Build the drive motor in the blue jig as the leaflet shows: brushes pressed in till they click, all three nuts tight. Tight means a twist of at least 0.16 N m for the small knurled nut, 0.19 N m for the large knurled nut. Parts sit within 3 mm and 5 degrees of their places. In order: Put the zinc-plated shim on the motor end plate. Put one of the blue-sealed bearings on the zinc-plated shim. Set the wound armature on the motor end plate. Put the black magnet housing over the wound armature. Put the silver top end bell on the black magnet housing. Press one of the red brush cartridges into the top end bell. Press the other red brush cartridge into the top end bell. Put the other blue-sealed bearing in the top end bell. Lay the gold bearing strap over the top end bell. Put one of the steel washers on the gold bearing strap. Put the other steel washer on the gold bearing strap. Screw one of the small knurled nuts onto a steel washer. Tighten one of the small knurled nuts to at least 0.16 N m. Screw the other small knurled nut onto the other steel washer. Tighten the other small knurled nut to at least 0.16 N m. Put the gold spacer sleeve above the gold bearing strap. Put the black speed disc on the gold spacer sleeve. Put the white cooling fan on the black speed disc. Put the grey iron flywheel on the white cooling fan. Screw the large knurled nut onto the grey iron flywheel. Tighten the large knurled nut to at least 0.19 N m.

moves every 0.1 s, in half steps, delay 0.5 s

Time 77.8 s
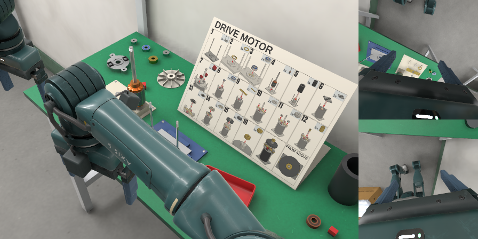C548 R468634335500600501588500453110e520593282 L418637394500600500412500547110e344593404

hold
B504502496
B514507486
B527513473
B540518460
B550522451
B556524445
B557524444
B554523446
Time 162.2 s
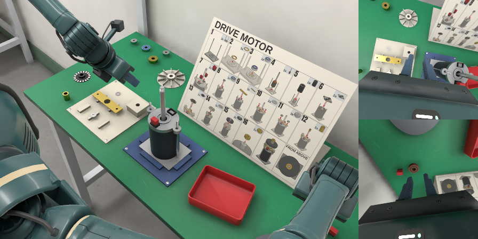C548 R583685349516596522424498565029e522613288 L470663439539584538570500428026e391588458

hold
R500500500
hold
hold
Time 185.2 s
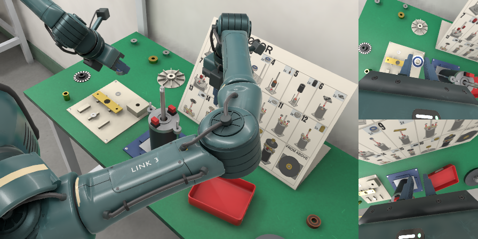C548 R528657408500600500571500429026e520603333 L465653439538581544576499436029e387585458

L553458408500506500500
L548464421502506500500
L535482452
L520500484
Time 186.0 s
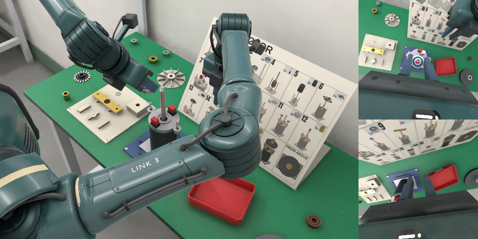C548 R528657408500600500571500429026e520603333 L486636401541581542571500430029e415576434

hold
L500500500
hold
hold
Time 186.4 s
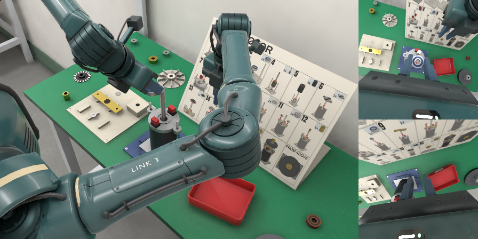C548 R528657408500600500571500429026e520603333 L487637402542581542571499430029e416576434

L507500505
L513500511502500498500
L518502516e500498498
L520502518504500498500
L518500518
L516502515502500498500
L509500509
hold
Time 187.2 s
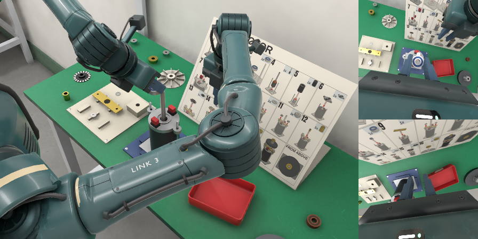C548 R528657408500600500571500429026e520603333 L490637404542580542571499430029e416576434

hold
hold
L500500500500500500490
L500506500
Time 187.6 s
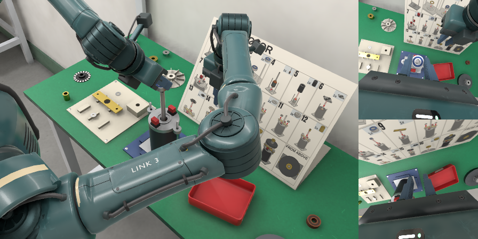C548 R528657408500600500571500429026e520603333 L493637407543579544571500430029e416577434

L500510500
L498512498
L498512498
L500512498
L500512500
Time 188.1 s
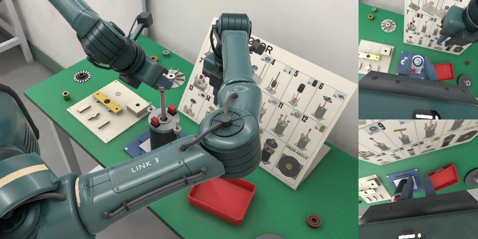C548 R528657408500600500571500429026e520603333 L493638407544579544571499430029e416577434

L500512502494500505500
L502510502491500509500
L502506502
hold
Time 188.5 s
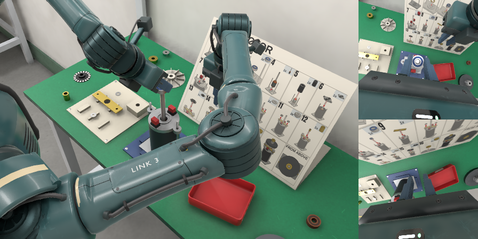C548 R528657408500600500571500429026e520603333 L493640407544579544571500430028e417578434

hold
hold
L502514500
L502528500
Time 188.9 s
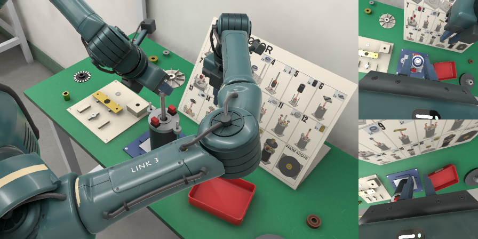C548 R528657408500600500571500429026e520603333 L493642407540582540571500430028e417580435

L500548498
L500562500
L500568500
L500562500
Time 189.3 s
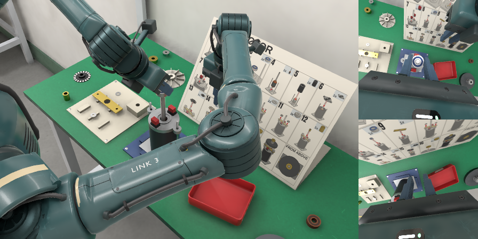C548 R528657408500600500571500429026e520603333 L493643407540582541571500430028e418580436

L500548498
L500532500
hold
L500504500
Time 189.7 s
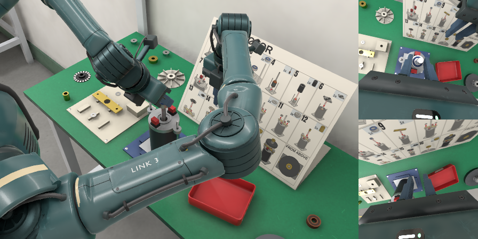C548 R528657408500600500571500429026e520603333 L493655407540582541571500430028e421585436

hold
hold
hold
hold
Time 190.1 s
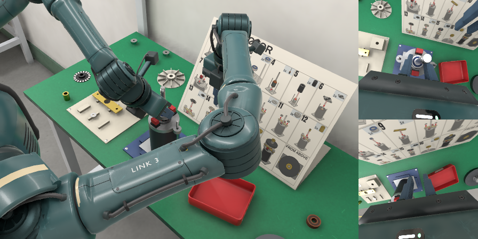C548 R528657408500600500571500429026e520603333 L493662407540582541571500430028e423589436

hold
L500502500500498500500
L500506500
L500510500
L500510500
L500508500
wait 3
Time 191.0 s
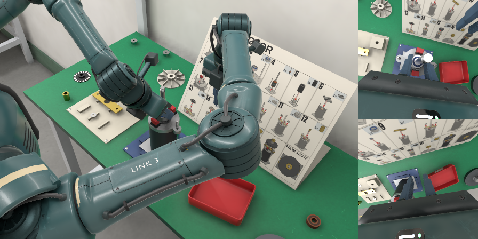C548 R528657408500600500571500429026e520603333 L493663407540582541572500431028e424590436

L500500500500500500510
hold
hold
hold
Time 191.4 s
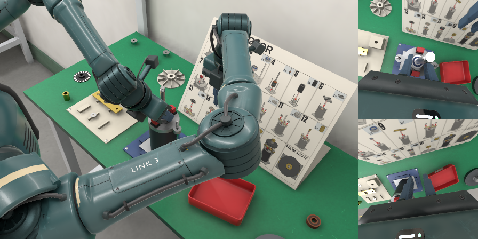C548 R528657408500600500571500429026e520603333 L493664407540582541572500430028e424590436

L498496498
L495486494
L486474485500504502500e491476495
L473462473500512502500
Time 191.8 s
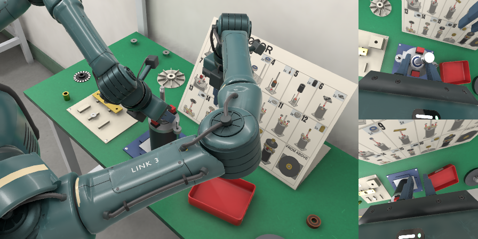C548 R528657408500600500571500429026e520603333 L493664407540582541572500430038e424590436

L465458475500520500500
L463466494498528500500
L466478518498536502505
L468486537498540502500
L474494557498542502500
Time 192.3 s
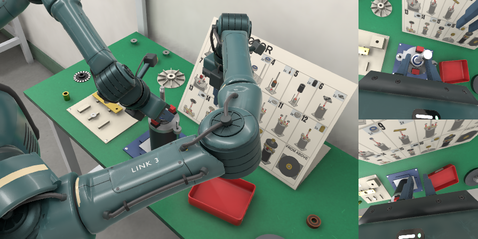C548 R528657408500600500571500429026e520603333 L491661405540582540570500429038e422586435

L478504581498542502500
L482512596500542502500e396532567
L482518600500544502500e395536557
L477522595500546502500e400542546
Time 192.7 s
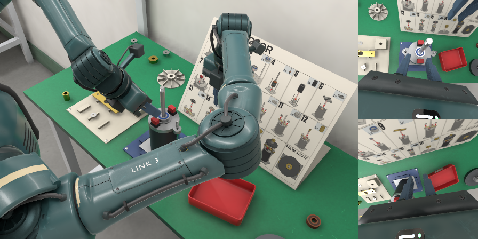C548 R528657408500600500571500429026e520603333 L484654405548583530553500415043e410584445

L467530590500546502500e403548538
L456538581500548502500
L447544572500550502500
L438552563502550502500
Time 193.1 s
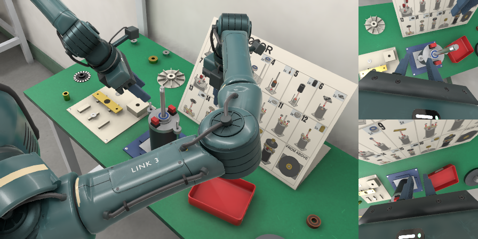C548 R528657408500600500571500429026e520603333 L479655422553584514525500403043e389590460

L427560554502552502500
L420564548502554502500
L420564546502554502500
L422566544504554502500
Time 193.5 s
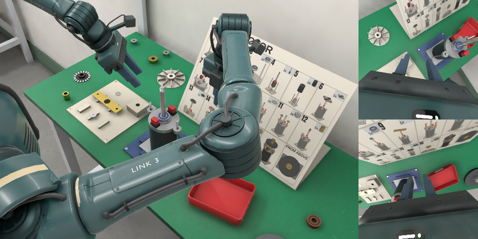C548 R528657408500600500571500429026e520603333 L471662440553585495492500400043e369601466

L424566544504552502500e467530495
L441558534502538502500e484522498
L468542519500522500500e492516499
L488524505e500508500
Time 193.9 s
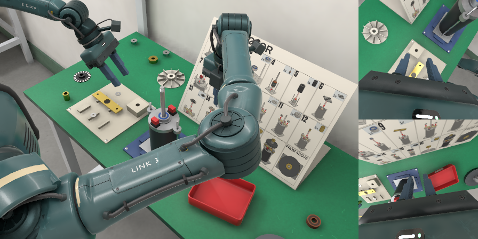C548 R528657408500600500571500429026e520603333 L455675452547586477456500410043e354613467

L498510500
hold
hold
hold
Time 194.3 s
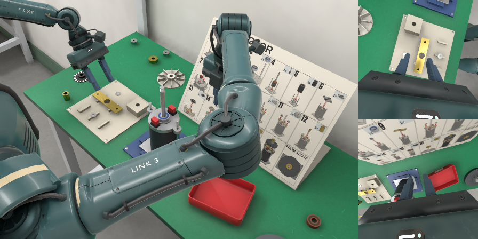C548 R528657408500600500571500429026e520603333 L441688459536586465431500428043e350618466

hold
hold
hold
L490508499
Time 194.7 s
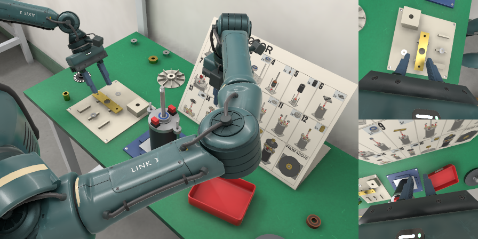C548 R528657408500600500571500429026e520603333 L440690460536586464429500429043e350618466

L482518498500498500500
L482530500
L490536499500498500500
L494534501
L498522500
L500510500
hold
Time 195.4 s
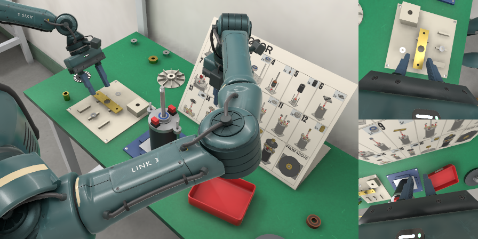C548 R528657408500600500571500429026e520603333 L438693459536586465430500429043e348619466

hold
L500500500500500500460
L500500500500500500460
L500500500500500500460
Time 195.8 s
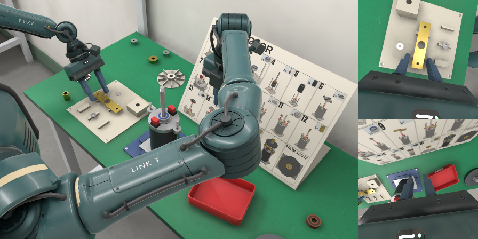C548 R528657408500600500571500429026e520603333 L437698459536586465430500428043e349621466

hold
hold
hold
hold
hold
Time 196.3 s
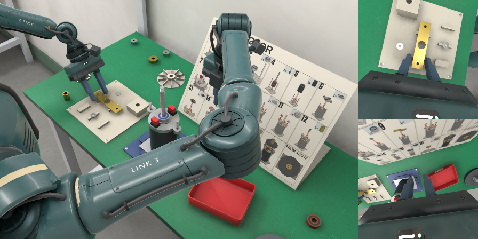C548 R528657408500600500571500429026e520603333 L437698459536586465430500428028e349621466

L500488500
L502472498
L513444487
L525422471
L536404462
L540398458e526456503
L544396455e528454503
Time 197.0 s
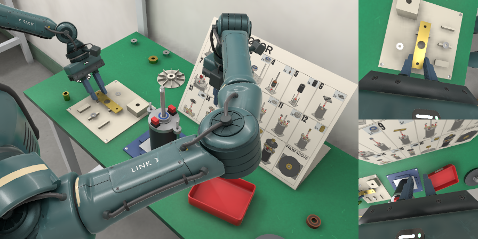C548 R528657408500600500571500429026e520603333 L437697459536586465430500428027e348620466

L544398453
L545396451
L545398451
L549406449498500502500
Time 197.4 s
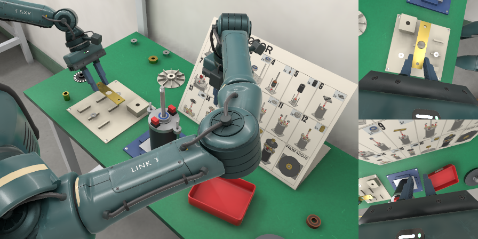C548 R528657408500600500571500429026e520603333 L443680454537586465431500428027e350614466

L555414444e564450494
L562428439e569448489
L568440433
L573458428500498498500
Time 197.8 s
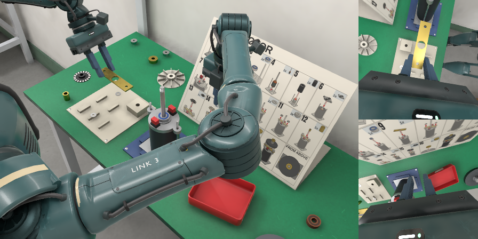C548 R528657408500600500571500429026e520603333 L452658444537586465431501428027e358605466

L579472424
L579484424
L573496428e583480467
L546508455
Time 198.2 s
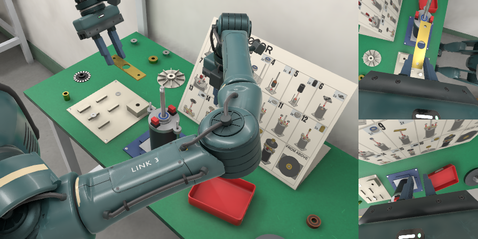C548 R528657408500600500571500429026e520603333 L465641432536586465431499428027e373595464

L520514482
L504512500
L500506500498500500500
hold
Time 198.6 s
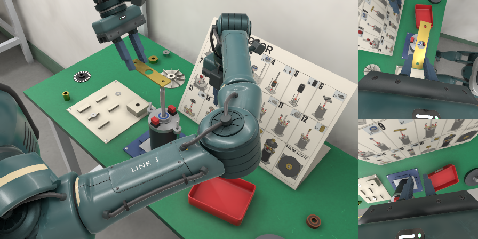C548 R528657408500600500571500429026e520603333 L481636416536586465431499428027e391590459

hold
hold
hold
hold
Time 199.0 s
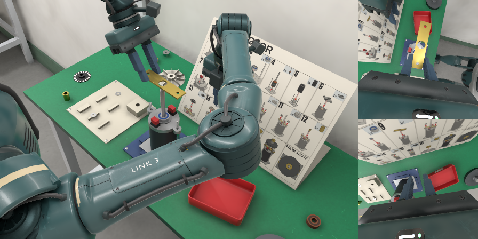C548 R528657408500600500571500429026e520603333 L485638412537586465431499427027e394590458

L498504504502500498500
L497512506504500498500
L497528506
L498544502
L500556502
L500560500
L500560500
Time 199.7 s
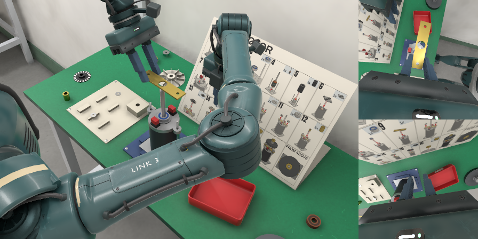C548 R528657408500600500571500429026e520603333 L485639412537586465431500427027e394590458

L500556500
L500542502e506512501
L500526502
L500510500500500498500
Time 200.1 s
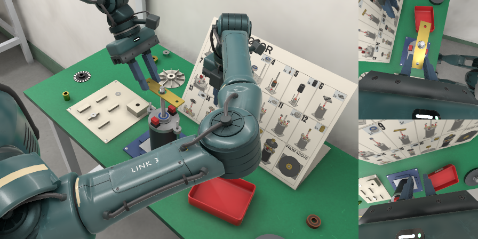C548 R528657408500600500571500429026e520603333 L485648413537586466431501427027e395595459

hold
L500500500
hold
hold
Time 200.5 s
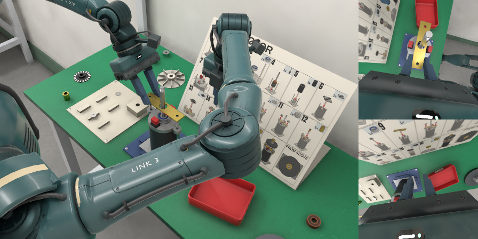C548 R528657408500600500571500429026e520603333 L485659413537586466431501427027e396598460

hold
hold
L500500498
L500504496498502500500
L500506496
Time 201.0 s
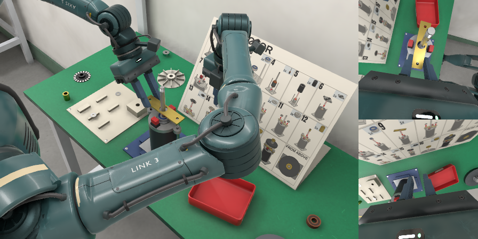C548 R528657408500600500571500429026e520603333 L485660413538586466431501427027e396598460

L500508500
L500508500
L500508500
L500508500
L500510500
L500510500
L500508500
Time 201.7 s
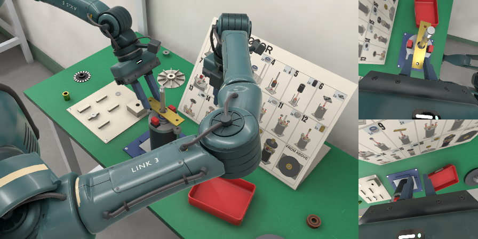C548 R528657408500600500571500429026e520603333 L485661412537586465430501428027e396599460

L500506500
hold
hold
hold
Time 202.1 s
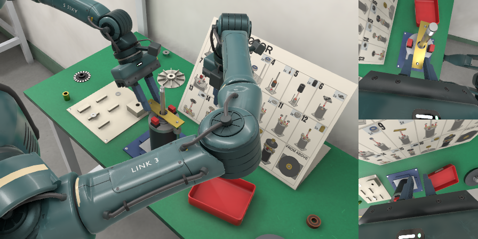C548 R528657408500600500571500429026e520603333 L485663412537586465431501428027e396600460

L500500500500500500510
L500500500500500500509
hold
hold
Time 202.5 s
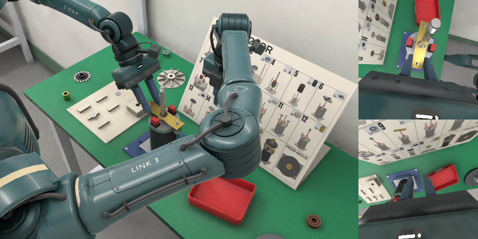C548 R528657408500600500571500429026e520603333 L485665412537586465431501428027e396601460

R500492500 L498496502
R500478500 L496486504
R500458502 L487482515502498504500
R500442502 L475484535507496507500
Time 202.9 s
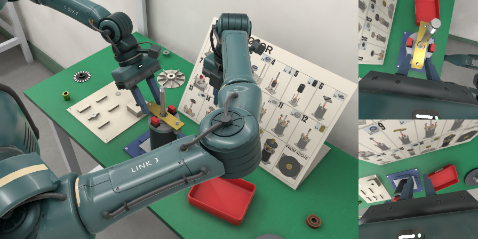C548 R528657408500600500571500429026e520603333 L485665412537586465431501428036e397601460

R500440502 L463498556509494511494
R500450500 L453512575514490517500
R502470500 L446528586516488520500
R502486500 L445538592518486522500e468488505
L445548594518486522500e476494504
